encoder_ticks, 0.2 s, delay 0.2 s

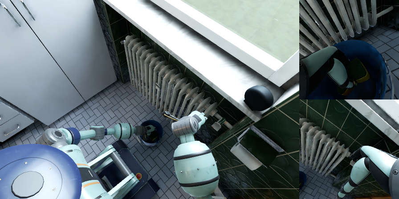R joints 127 36 -99 97 -92 81 -119, 570 -132 853, 0 0 -100, 100 0 0, 96, tips 15 -12 123, 21 106 124, 4 106 125, -13 107 122. L joints 26 10 -48 48 8 -28 48, 557 99 146, -3 -17 -99, -100 0 2, 45, tips 15 -13 125, 21 -73 126, 4 -72 126, -13 -68 122. Torso joints 20. Camera 269 -204 1554, 31 36 -88, 75 -66 0
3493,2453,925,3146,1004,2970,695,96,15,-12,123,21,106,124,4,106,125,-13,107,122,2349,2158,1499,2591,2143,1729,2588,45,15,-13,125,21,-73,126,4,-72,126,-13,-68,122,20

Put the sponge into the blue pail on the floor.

3493,2453,925,3146,1004,2970,695,96,15,-12,123,21,106,124,4,106,125,-13,107,122,2392,2091,1489,2391,2162,1853,2559,29,15,-21,124,21,-70,126,4,-70,125,-13,-66,122,20
